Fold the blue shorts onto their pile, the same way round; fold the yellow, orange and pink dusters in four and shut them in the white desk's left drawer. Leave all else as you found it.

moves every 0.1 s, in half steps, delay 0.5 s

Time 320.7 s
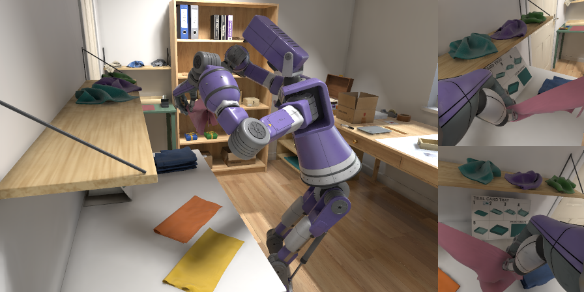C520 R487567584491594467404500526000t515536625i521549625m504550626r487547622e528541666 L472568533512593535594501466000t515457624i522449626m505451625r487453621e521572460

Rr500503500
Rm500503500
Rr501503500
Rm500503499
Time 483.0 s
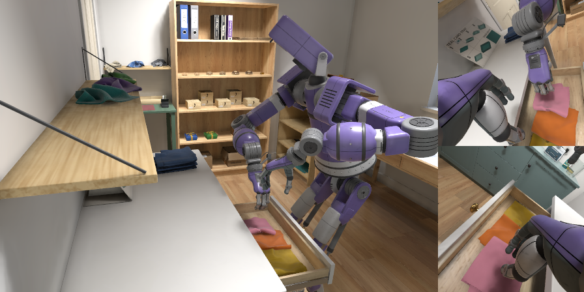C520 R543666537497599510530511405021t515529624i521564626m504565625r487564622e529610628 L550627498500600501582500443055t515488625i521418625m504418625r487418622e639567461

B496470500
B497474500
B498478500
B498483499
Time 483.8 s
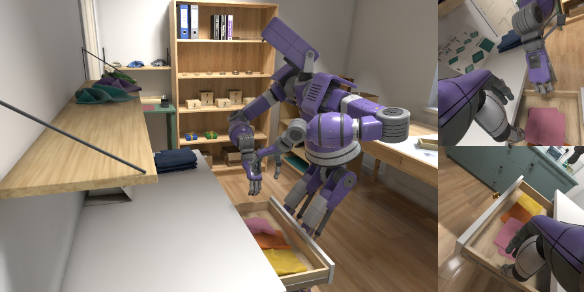C520 R540666563497599510530511405021t515529624i521564626m504565625r487564622e526610652 L547627524500600500582500443055t515488625i521418625m504418625r487418622e635567485

hold
hold
hold
hold
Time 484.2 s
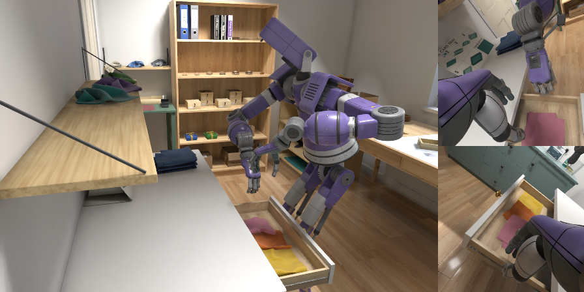C520 R539666567497599510530510405021t515529624i521564626m504565625r487564622e525610657 L546627528500600500582500443055t515488625i521418625m504418625r487418622e634567491

hold
Le499492497
hold
hold
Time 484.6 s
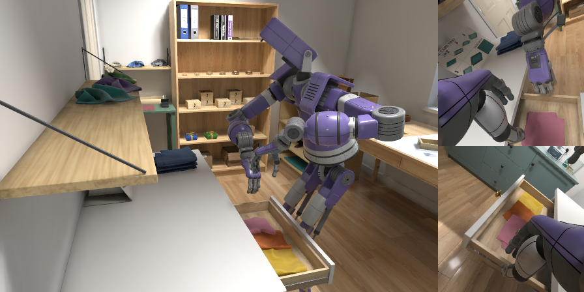C520 R539666566497599510530511405021t515529624i521564626m504565625r487564622e525610657 L546627528500600500582500443055t515488625i521418625m504418625r487418622e634567490

R499496502500502500500t500495500i500506500m500506500r500506500e498500499 L512510475505492512500t500503500i500498500m500497500r500497500e539492513
R498490503498504499500t500489500i500511500m500511500r501511500e498500508 L527520449508482523500e576494528
R497486505t500484500i500516500m500515500r501511500 L542528432512478528500m500498500r500498500
R499486506497504501500t500485500i500515500m500515500r500515500 L539526432511478529500
R497488505499506502500 L534526437511478529500
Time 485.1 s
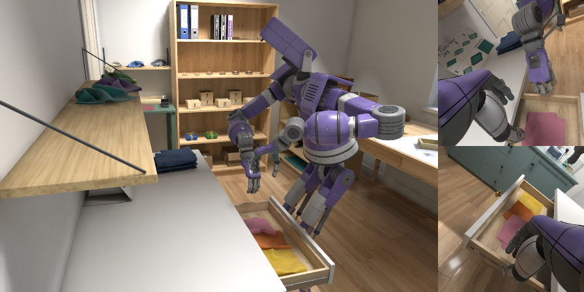C520 R539666566497599510530511405021t515529624i521564626m504565625r487564622e525609657 L546627528500600500582500443055t515488625i521418625m504418625r487418622e634566490

R497490505498506499500 L535528435509478528500
R498488503498504499500t500498500 L536528433509478528500
R497488505498504499500r500501500 L534528437509478528500
R497488505500504500500 L533528438511478529500
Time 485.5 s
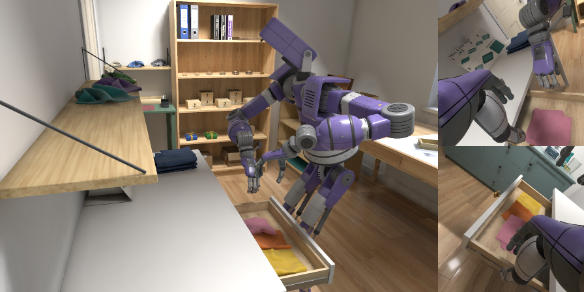C520 R539664567498600509528510405045t515517624i521577626m504577626r488575622e525609659 L551631518485599506587516453060t515491625i521416625m504416625r487415622e650566497

R497488505500504500500 L535528439511478529500
R498486503498504499500 L536528447513478526500
R497488505497504501500 L534528457515478522500
R497488505497506501500 L533526475519478518500
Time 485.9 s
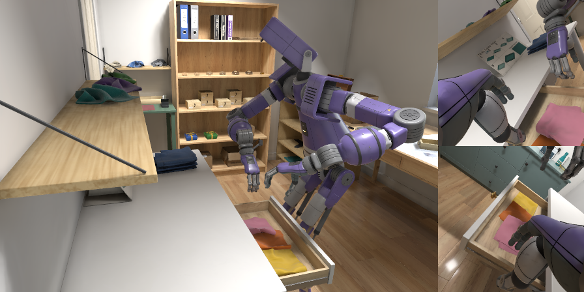C520 R538662568498600508525508403059t515510624i521584626m504584625r487584622e524609661 L557636505465593509588536469060t515491625i521416625m504416625r487415622e663578508

R497488505 L532522489523478516500
R497488505498504499500 L532522497525478512500
R497488505498504499500 L533522498526476511500
R497488505498506499500 L533522498528476512500
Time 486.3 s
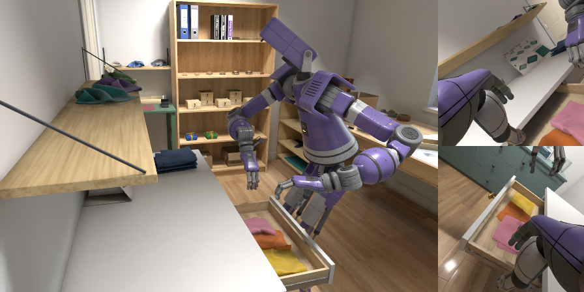C520 R538659569498600508522508403060t515509624i521584626m504584625r487585622e524608662 L563641494447585509583553484060t515491625i521416625m504416625r487415622e668593519

R497488505 L533522498527476513500
R497488505500504500500 L533522498525476512500
R497488505500504500500 L533522498525476512500
R497488505498506499500 L533522498525478512500
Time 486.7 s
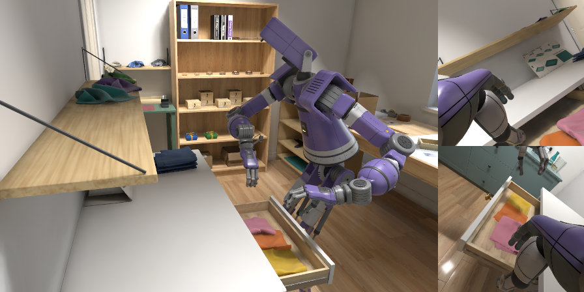C520 R537657570498600506519506402060t515509624i521584626m504584625r487585622e524608664 L569645491436576513577564506060t515491625i521416625m504416625r487415622e670603530

R498488503 L532522500525478512500
R498488503498504499500 L532522500528478512500
R497488505497504501500 L532522500528478512500
R497488505497506501500 L529526505529478510500
